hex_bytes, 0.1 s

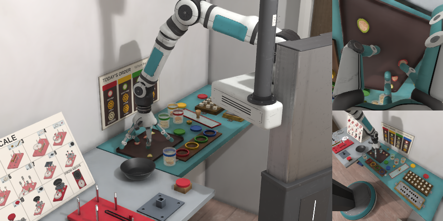R -97 946 1848, 0 100 0, -32 0 95, 66, tips 0 -41 143, 113 -36 129, 24 33 143, -24 33 143, -109 -36 133. Base. Camera 971, 0 40 92, 100 1 0

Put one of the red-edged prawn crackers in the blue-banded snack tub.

83A8537D380080080094E800800800800800800800800800800800800800800800800800800
